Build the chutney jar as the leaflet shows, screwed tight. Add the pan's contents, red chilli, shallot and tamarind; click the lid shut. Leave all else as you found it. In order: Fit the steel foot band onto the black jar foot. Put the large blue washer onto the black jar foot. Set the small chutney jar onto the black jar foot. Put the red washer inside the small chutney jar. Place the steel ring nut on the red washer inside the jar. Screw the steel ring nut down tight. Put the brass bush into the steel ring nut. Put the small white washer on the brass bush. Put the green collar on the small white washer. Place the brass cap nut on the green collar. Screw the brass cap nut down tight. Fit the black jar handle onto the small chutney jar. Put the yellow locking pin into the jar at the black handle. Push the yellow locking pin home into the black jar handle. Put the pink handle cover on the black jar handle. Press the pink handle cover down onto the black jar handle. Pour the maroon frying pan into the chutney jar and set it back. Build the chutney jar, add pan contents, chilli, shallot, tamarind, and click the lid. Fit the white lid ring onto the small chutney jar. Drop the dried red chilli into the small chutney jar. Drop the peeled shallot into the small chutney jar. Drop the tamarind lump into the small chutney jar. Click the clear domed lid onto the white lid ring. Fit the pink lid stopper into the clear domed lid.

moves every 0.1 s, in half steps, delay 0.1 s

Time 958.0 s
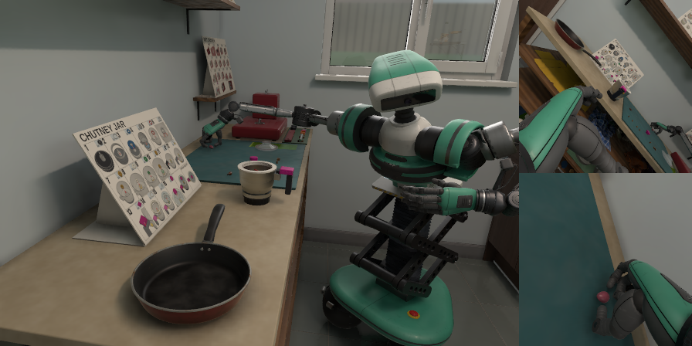C519 R447610662487597521416500445019t517523607i517571608m507543574r490540566l478539560e555570667 L616586484446504584584498554096t515522618i521385619m504384620r487384617l472388596e721536486

R500506500
R500504500
R500502500
R500504502
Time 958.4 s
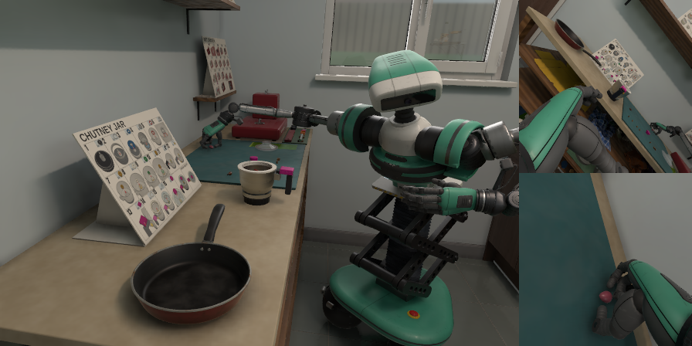C519 R447611662486597521416500445019t517523607i517571608m507543574r490540566l478539560e555570668 L616586484446504584584498554096t515522618i521385619m504384620r487384617l472388596e721536486

R500504502
R502504500
R502506500
R500500500
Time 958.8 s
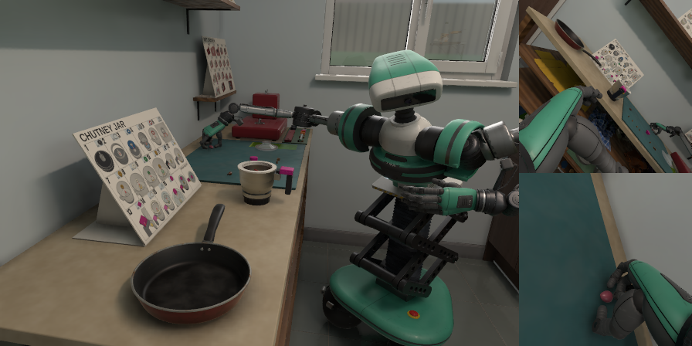C519 R447611662486597521416500445019t517523607i517571607m507543574r490540566l478539560e555570668 L616586484446504584584498554096t515522618i521385619m504384620r487384617l472388596e721536486

hold
hold
hold
hold
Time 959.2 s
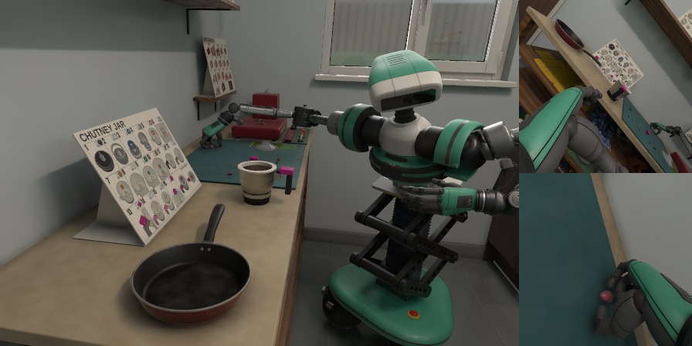C519 R447611662486597521416500445019t517523607i517571608m507543574r490540566l478539560e555570668 L616586484446504584584498554096t515522618i521385619m504384620r487384617l472388596e721536486

hold
Rt500501499
Rt500505499i500495500
R500500502t500505500
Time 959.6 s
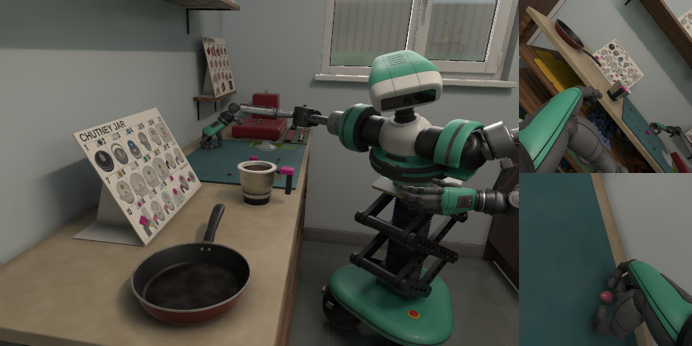C519 R447611662486597521416500445018t517523606i517571608m507543574r490540566l478539560e555570668 L616586484446504584584498554096t515522618i521385619m504384620r487384617l472388596e721536486

hold
Ri500495500
Rt500501500
Rt500502500i500495500
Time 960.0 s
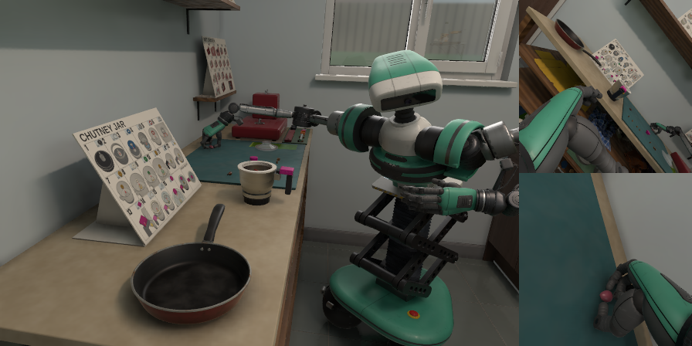C519 R447611662486597521416500445010t517528607i518564607m507543574r490540566l478539560e555570668 L616586484446504584584498554096t515522618i521385619m504384620r487384617l472388596e721536486

Rt500503500i500495501
Rt500504500
Ri501495500
Rt500500499i500498499
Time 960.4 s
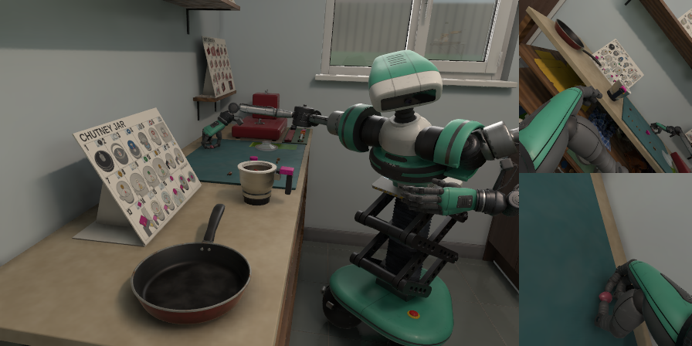C519 R447611662486597521416500445006t517531607i518560609m507543574r490540566l478539560e555570668 L616586484446504584584498554096t515522618i521385619m504384620r487384617l472388596e721536486

R500504500t501502498i501496498m500500497r500500497l501500498
Ri501497498
R502504500t501504499i501497499m500500497r500500497l501501497
Rt500504499i500496499m500500497r500500497
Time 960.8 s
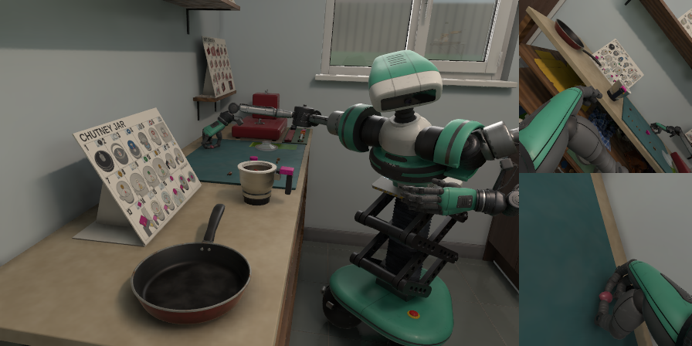C519 R447611662486597521416500445004t518531606i519559607m507543572r490540563l479539558e555570668 L616586484446504584584498554096t515522618i521385619m504384620r487384617l472388596e721536486

Rm500500497l500500498
Rm500500497r500500497l500500498
Rm500500497r500500497l500500498
hold
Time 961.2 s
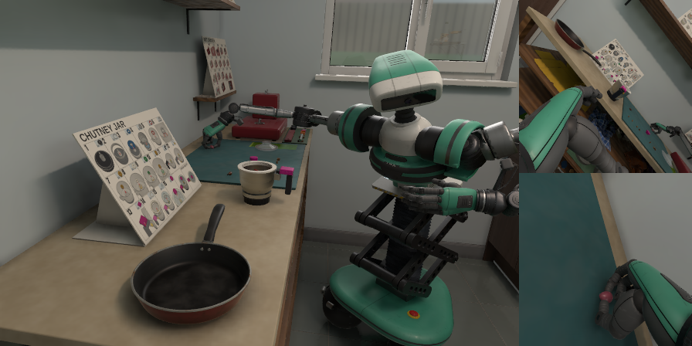C519 R447611662486597521416500445004t518532607i518559608m507543568r491540560l479540555e555570668 L616586484446504584584498554096t515522618i521385619m504384620r487384617l472388596e721536486

Rm500501498r499501498l500501498
hold
hold
Rm500501499r500502499
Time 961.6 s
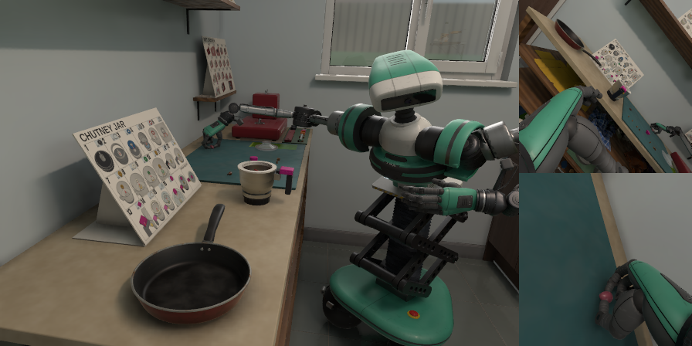C519 R447611662486597521416500445004t518532607i518559608m507544566r490541558l478541553e555570668 L616586484446504584584498554096t515522618i521385619m504384620r487384617l472388596e721536486

hold
hold
hold
hold
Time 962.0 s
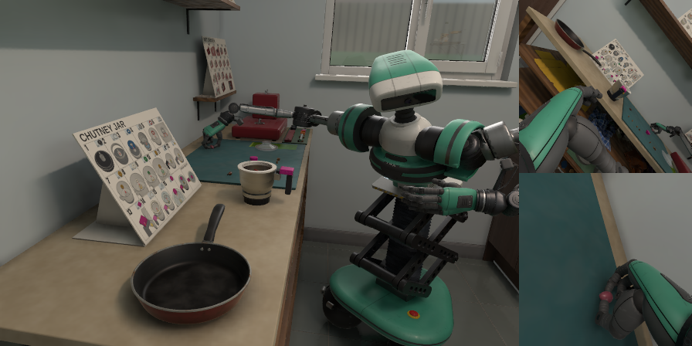C519 R447611662486597521416500445004t518532607i518559608m507545565r490543557l478541553e555570668 L616586484446504584584498554096t515522618i521385619m504384620r487384617l472388596e721536486

hold
hold
hold
hold
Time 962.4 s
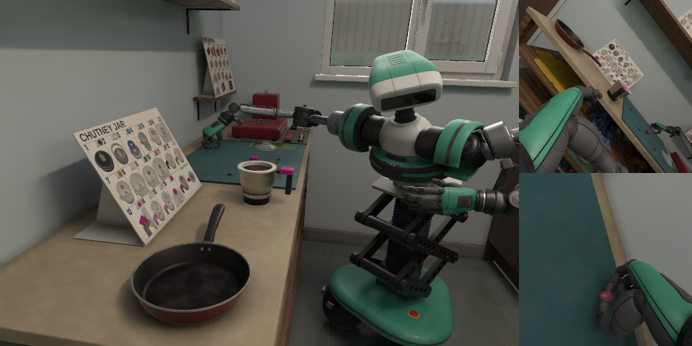C519 R447611662486597521416500445004t518532607i518559608m507545565r490543557l478541553e555570668 L616586484446504584584498554096t515522618i521385619m504384620r487384617l472388596e721536486

hold
hold
hold
hold
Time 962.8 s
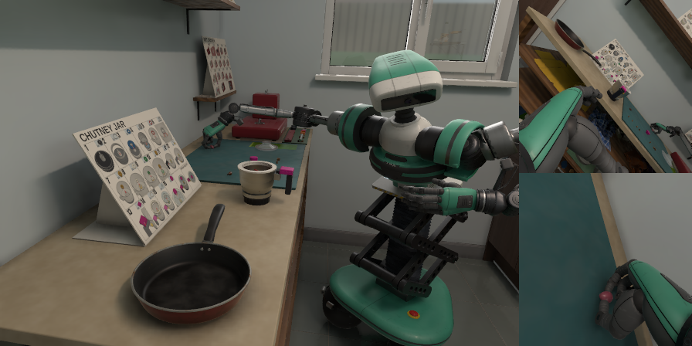C519 R447611662486597521416500445004t518532607i518559608m507545565r490543557l478541553e555570668 L616586484446504584584498554096t515522618i521385619m504384620r487384617l472388596e721536486

hold
hold
hold
hold
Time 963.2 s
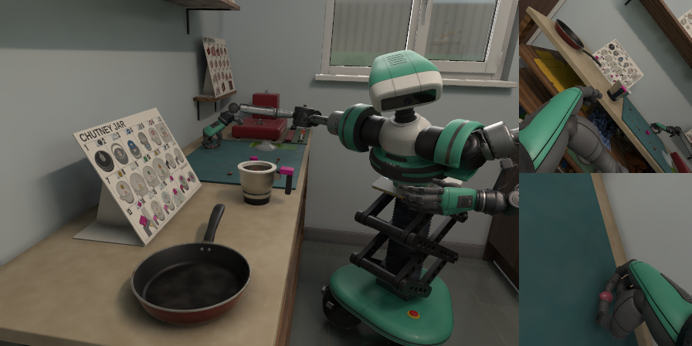C519 R447611662486597521416500445004t518532607i518559608m507545565r490543557l478541553e555570668 L616586484446504584584498554096t515522618i521385619m504384620r487384617l472388596e721536486

hold
hold
hold
hold
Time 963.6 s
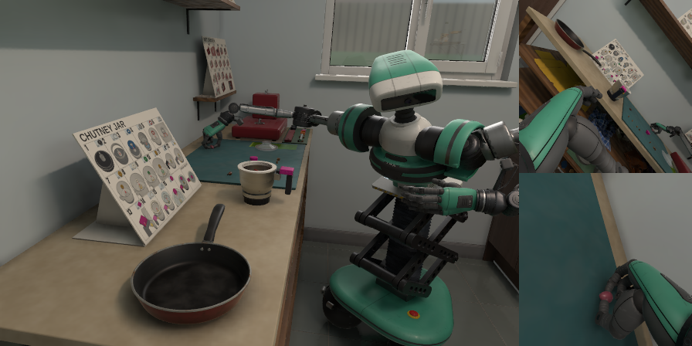C519 R447611662486597521416500445004t518532607i518559608m507545565r490543557l478541553e555570668 L616586484446504584584498554096t515522618i521385619m504384620r487384617l472388596e721536486

hold
hold
hold
hold
